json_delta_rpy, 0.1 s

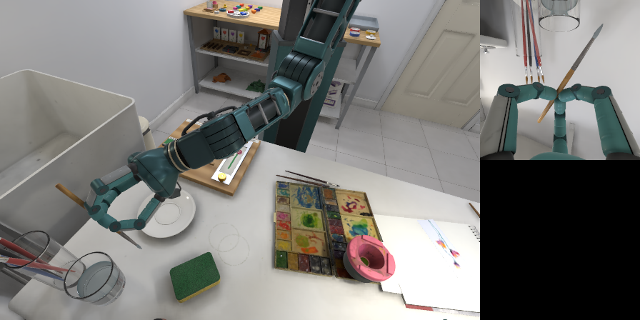R 493 -525 212, 65 -73 -20, 71 51 48, 2, tips 0 -15 135, 6 3 136, -6 3 136. Base. Camera 684 -330 539, -69 10 -72, 10 99 5

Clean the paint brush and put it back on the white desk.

{"arm": {"position": {"x": -13.6, "y": 11.8, "z": -11.8}, "rotation": {"roll": 6.1, "pitch": -3.4, "yaw": -3.4}, "grip": 0.00}}
